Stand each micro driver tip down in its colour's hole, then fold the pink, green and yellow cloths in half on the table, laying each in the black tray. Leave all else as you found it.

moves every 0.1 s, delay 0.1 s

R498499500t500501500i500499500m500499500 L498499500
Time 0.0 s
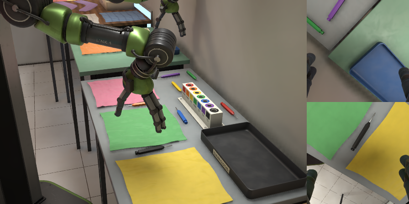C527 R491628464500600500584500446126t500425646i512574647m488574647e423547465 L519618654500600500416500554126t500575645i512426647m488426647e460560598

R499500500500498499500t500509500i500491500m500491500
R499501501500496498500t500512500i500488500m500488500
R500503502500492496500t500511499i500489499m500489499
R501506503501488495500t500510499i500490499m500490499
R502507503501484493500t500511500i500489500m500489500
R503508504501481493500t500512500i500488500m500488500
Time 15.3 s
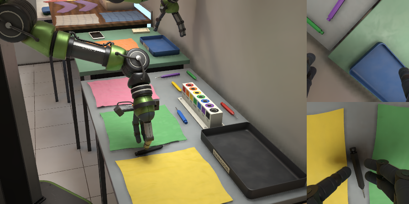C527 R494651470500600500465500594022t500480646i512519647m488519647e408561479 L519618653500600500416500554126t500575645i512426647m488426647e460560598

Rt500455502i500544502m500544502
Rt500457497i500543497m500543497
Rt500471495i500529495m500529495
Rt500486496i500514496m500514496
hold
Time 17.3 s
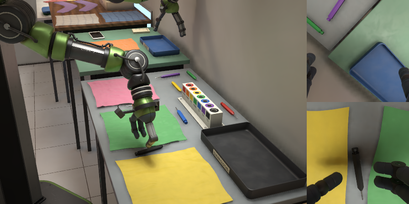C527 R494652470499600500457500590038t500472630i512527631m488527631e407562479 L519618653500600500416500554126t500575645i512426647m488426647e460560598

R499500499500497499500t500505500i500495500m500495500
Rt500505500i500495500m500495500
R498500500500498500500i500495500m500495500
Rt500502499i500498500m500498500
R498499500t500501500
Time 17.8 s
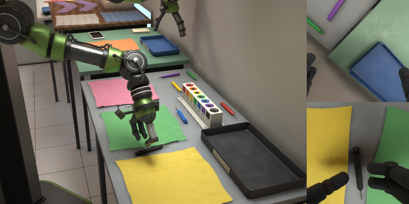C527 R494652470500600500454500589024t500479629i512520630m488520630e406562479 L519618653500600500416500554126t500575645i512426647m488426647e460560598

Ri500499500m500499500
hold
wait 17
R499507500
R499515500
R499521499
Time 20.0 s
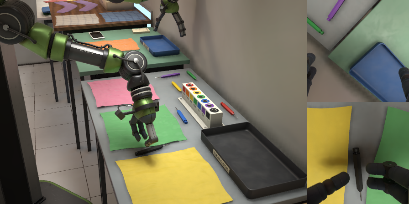C527 R494654470500600500454500589022t500480629i512519630m488519630e408561479 L519618653500600500416500554126t500575645i512426647m488426647e460560598

R499521499
R498515500
hold
hold
hold
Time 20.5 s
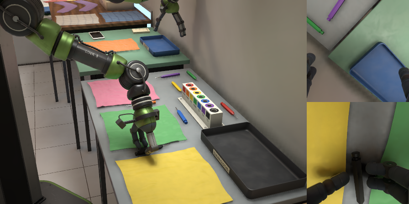C527 R494660470500600500454500589022t500480629i512519630m488519630e414557479 L519618653500600500416500554126t500575645i512426647m488426647e460560598

hold
hold
R499499499
hold
R498500499
hold
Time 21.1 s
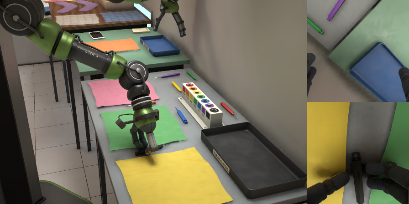C527 R494660470500600500454500589022t500480629i512519630m488519630e414556479 L519618653500600500416500554126t500575645i512426647m488426647e460560598

R498500500
R498500500
hold
hold
hold
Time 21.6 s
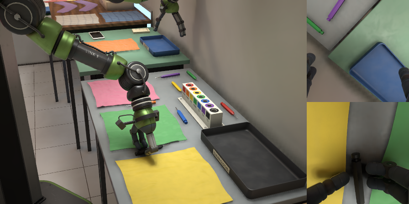C527 R494661470500600500454500589022t500480629i512519630m488519630e415556479 L519618653500600500416500554126t500575645i512426647m488426647e460560598

hold
R498499500
R497500501
hold
R498500501
R498500500
R498500500
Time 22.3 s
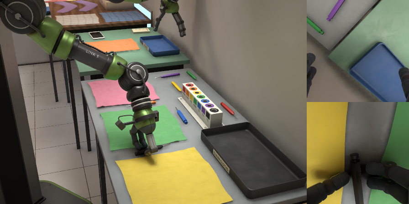C527 R494661470500600500454500589022t500480629i512519630m488519630e416555480 L519618653500600500416500554126t500575645i512426647m488426647e460560598

R498501500
hold
R498500500
hold
hold
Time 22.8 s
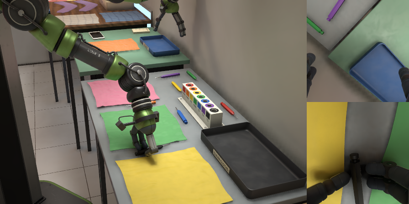C527 R494662470500600500454500589022t500480629i512519630m488519630e417553480 L519618653500600500416500554126t500575645i512426647m488426647e460560598

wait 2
Rt500504500i500495500m500495500
hold
Rt500505500i500495500m500495500
R497499500t500504500i500495500m500495500
Rt500504500i500495500m500495500
Rt500499500i500500501m500498500
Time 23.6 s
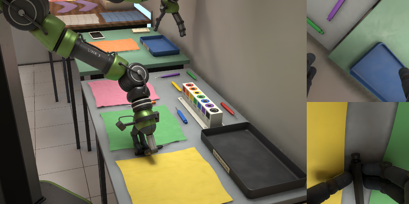C527 R494662470500600500454500589011t500485629i512513631m488513631e417553480 L519618653500600500416500554126t500575645i512426647m488426647e460560598

Rt500501499i500499499
Rt500503498i500498498m500499498
hold
Rt500504499m500498499
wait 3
R498500500
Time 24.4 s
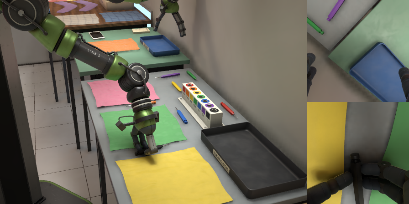C527 R494662470500600500454500589010t500485629i512513630m488512630e417553480 L519618653500600500416500554126t500575645i512426647m488426647e460560598

hold
hold
R497500500
hold
hold
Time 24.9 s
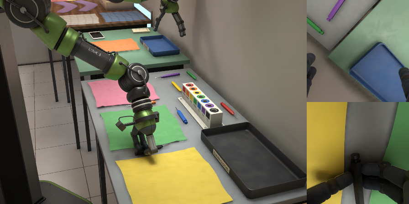C527 R494662470500600500454500589010t500486629i512513630m488513630e419552480 L519618653500600500416500554126t500575645i512426647m488426647e460560598

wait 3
R498499500
hold
R497498500
R497497500
R497496500
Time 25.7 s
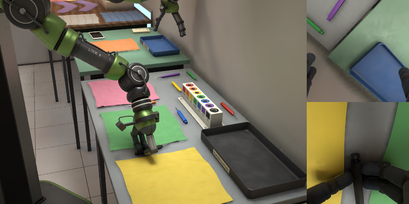C527 R494662470500600500454500589010t500486629i512513630m488512630e417553480 L519618654500600500416500554126t500575645i512426647m488426647e460560598

R498495500
R498493499
R498491499
R498490499t500502499i500498500m500498499
R499489500t500503499i500497500m500497499
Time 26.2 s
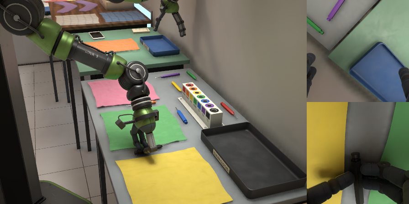C527 R494660470500600500454500589008t500487629i512512630m488512630e413557480 L519618654500600500416500554126t500575645i512426647m488426647e460560598

R498490500i500497499
R498492500t500504498m500496498
Rt500504498i500496498
hold
Rm500495498
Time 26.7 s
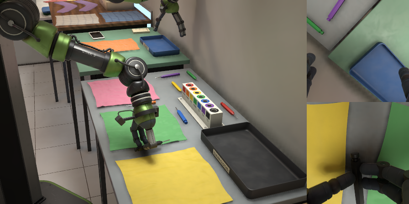C527 R494657470500600500454500589006t500488628i512511630m488511630e410560479 L519618653500600500416500554126t500575645i512426647m488426647e460560598

hold
hold
hold
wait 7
R499496500500500499500
R498493500500499498500
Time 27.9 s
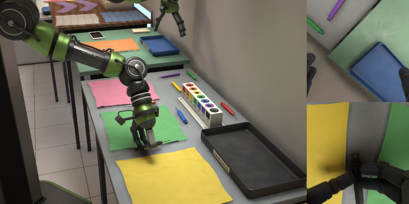C527 R494657470500600500454500589006t500488628i512511630m488511631e410560479 L519618653500600500416500554126t500575645i512426647m488426647e460560598

R498489499499497495500
R496487499497494492500
R495484499493490490500
R495482499489486490500
R495481499486484492500
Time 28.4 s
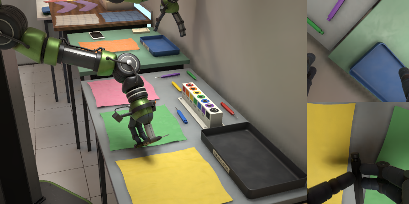C527 R494652470510599494446510584006t500488628i512511630m488511631e398567479 L519618653500600500416500554126t500575645i512426647m488426647e460560598

R495481498485483495500
R494482498484483497500
R494483498483484498500
R494484497482484499500
R493484497482485500500
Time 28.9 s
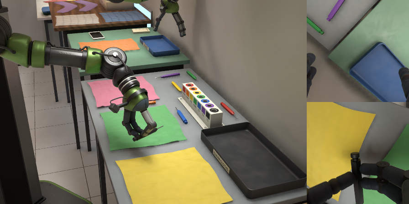C527 R492645469518595476430530565006t500488628i512511630m488511631e388572480 L519618653500600500416500554126t500575645i512426647m488426647e460560598

R493485497481485501500
R493486497481485501500
R493487497481486502500
R493487496481486502500
R493487496481487503500
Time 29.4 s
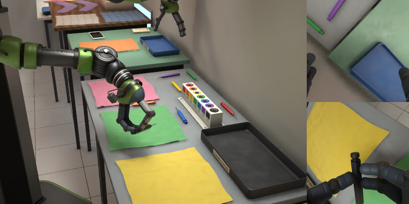C527 R490639467523587456418542540006t500488628i512511630m488511631e381574481 L519618653500600500416500554126t500575645i512426647m488426647e460560598

R492487495480487503500
R492487495480487503500
R491488495480488504500
R490488495480488504500
R491488495479489504500
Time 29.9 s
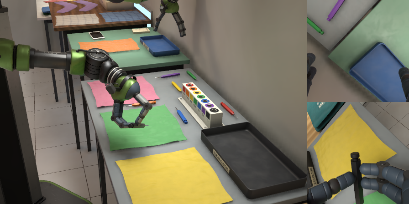C527 R487634465528574438411544513006t500488628i512511630m488511631e376576480 L519618653500600500416500554126t500575645i512426647m488426647e461560598

R490488494479489504500t500503499m500495496
R490488493479490504500
R489488493479490504500
R489488493479490505500
R489488492479490505500
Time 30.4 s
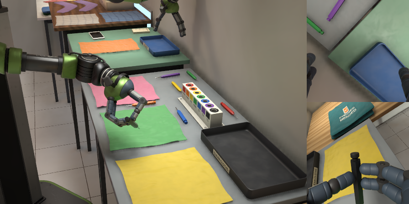C527 R484629462534555424409539487006t500487629i512511630m488511630e370577479 L519618653500600500416500554126t500575645i512426647m488426647e461560598

R488488492478491505500
R488488491478492505500
R487487490478492505500
R486486489478493505500
R484486488478493505500
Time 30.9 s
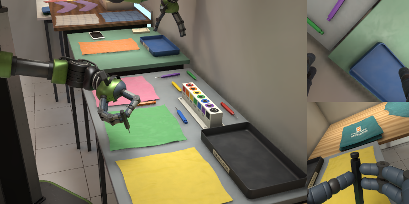C527 R480624458540534415409525467006t500487629i512511630m488511630e363578477 L519618653500600500416500554126t500575645i512426647m488426647e461560598

R483485487477494504500
R481485486477494504500
R481483484478496504500
R480483483480497504500
R481484484484498503500
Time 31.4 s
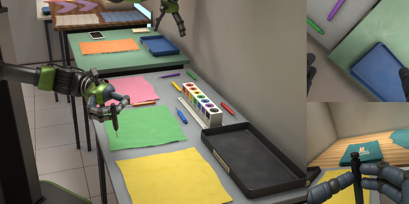C527 R473617452545510411411507455006t500487629i512511630m488511630e355579475 L519618653500600500416500554126t500575645i512426647m488426647e461560598

R483487487487499502500
R488491491
hold
R497498498498500500500
hold
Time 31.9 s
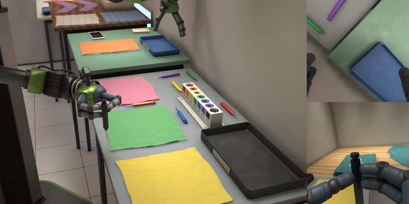C527 R469614449546501411411500454006t500487629i512511630m488511630e350579474 L519618653500600500416500554126t500575645i512426647m488426647e461560598

hold
hold
B501499502
B505497510
B511493521
B518489532
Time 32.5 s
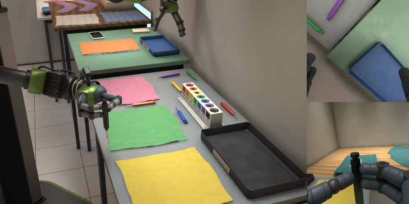C527 R471614450548500412412500452006t500487629i512511630m488511630e353579471 L517618655500600500415500552126t500575645i512426647m488426647e460560598

B523485542
B528483552
B533481561
B537479568
B540477573
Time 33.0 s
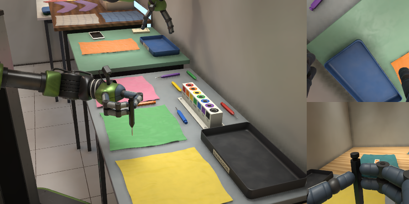C527 R492614455563500422422500437006t500487629i512511630m488511630e374579454 L500617666500600500407500536126t500575645i512426647m488426647e454560600

B542476577
B544475580
B544475582
B544475581
B543476579
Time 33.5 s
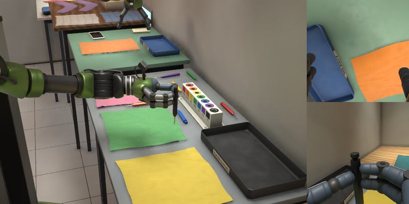C527 R523614473583500444444500417006t500487629i512511630m488511630e410579437 L470618676500600500400500508126t500575645i512426647m488426647e444560600

B541477575
B538478570
B534480563
B530482555
B525485546
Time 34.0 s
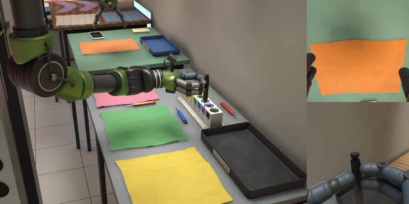C527 R545614495594500467467500406006t500487629i512511630m488511630e443579432 L442618679500600500402500482126t500575645i512426647m488426647e436560598

B519488537
B513492526
B507495514
hold
hold
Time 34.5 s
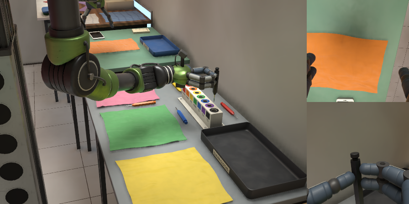C527 R552614505597500476476500403006t500487629i512511630m488511630e455579432 L430618677500600500404500472126t500575645i512426647m488426647e434560597

hold
hold
hold
R501501500
R501502501
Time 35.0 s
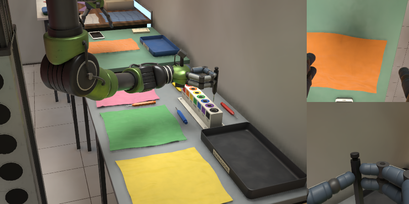C527 R552614505597500476476500403006t500487629i512511630m488511630e454579432 L430618677500600500404500472126t500575645i512426647m488426647e434560597

R502504503
R503507504
R503510504
R503512503
R502514502500500499500
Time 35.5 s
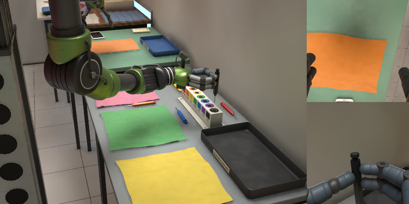C527 R553616507597500476476500403006t500487629i512511630m488511630e456579435 L430618677500600500404500472126t500575645i512426647m488426647e434560597

R501514501
R500515500
R499515500
R499515499
R499513499
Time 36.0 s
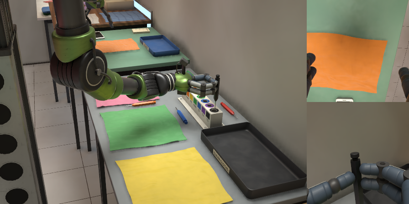C527 R553623508597499476476500403006t500487629i512511630m488511630e458579439 L430618677500600500404500472126t500575645i512426647m488426647e434560597

R500510499
R500508499
hold
R499502498
hold
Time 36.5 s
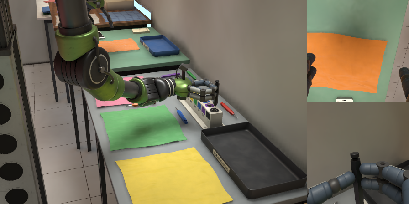C527 R553626508597499476476500403006t500487629i512511630m488511630e459579441 L430618677500600500404500472126t500575645i512426647m488426647e434560597

hold
R499500499
R499501499
R498502499
R498503499
R498504499
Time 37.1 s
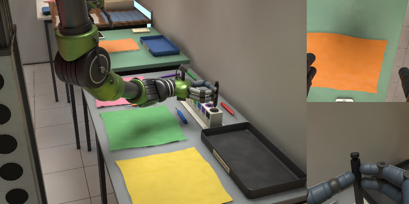C527 R553627508597499476476500403006t500487629i512511630m488511630e460579441 L430618677500600500404500472126t500575645i512426647m488426647e434560597

R498505499
R499505499
R499505499
R500505499500500500500
R499506498
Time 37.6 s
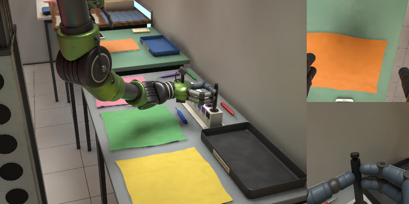C527 R553629508597499476476500403006t500487629i512511630m488511630e460579443 L430618677500600500404500472126t500575645i512426647m488426647e434560597

R499506498
R499506498
R499506499
R500505499
R500505499
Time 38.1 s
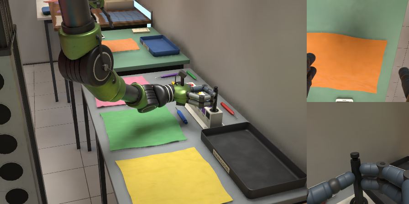C527 R553632507597499477477500403006t500487629i512511630m488511630e461578444 L430618677500600500404500472126t500575645i512426647m488426647e434560597

R500505499
R499506499
R499506499
R499506499
R500505499
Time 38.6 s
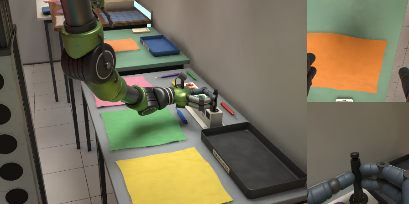C527 R553634507597499477477500403006t500487629i512511630m488511630e462578446 L430618677500600500404500472126t500575645i512426647m488426647e434560597

R500504499
R500503499
R499503498
R499502498
R499503498
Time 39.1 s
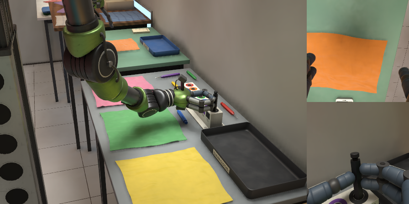C527 R553636507597499477477500403006t500487629i512511630m488511630e463578448 L430618677500600500404500472126t500575645i512426647m488426647e434560597

R499503499
R499503499
R499502499
R500502499
hold
